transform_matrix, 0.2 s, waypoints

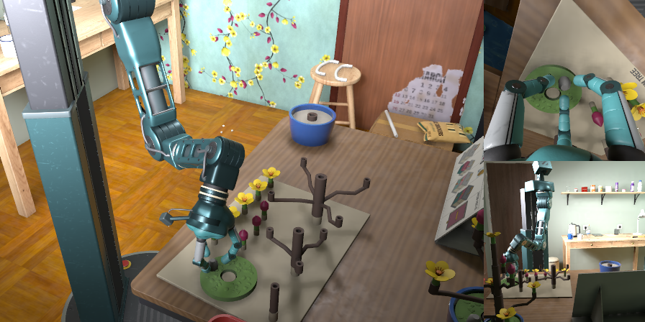R 248 -369 49, 0 0 -100, 50 86 0, 36, tips 0 -27 152, 23 13 152, -23 13 152. Base. Camera 248 -1156 824, 7 83 -55, 100 -8 0
matrix: -0.863 0.505 0.001 0.248 0.505 0.863 0.001 -0.369 0.000 0.002 -1.000 0.049; gripper: 0.036; thumb: 0.000 -0.027 0.152; index: 0.023 0.013 0.152; middle: -0.023 0.013 0.152
base: 0.000 0.000 0.000

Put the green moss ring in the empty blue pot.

matrix: -0.863 0.505 0.001 0.248 0.505 0.863 0.000 -0.369 -0.001 0.001 -1.000 0.043; gripper: 0.020; thumb: 0.000 -0.017 0.152; index: 0.014 0.008 0.152; middle: -0.015 0.009 0.152
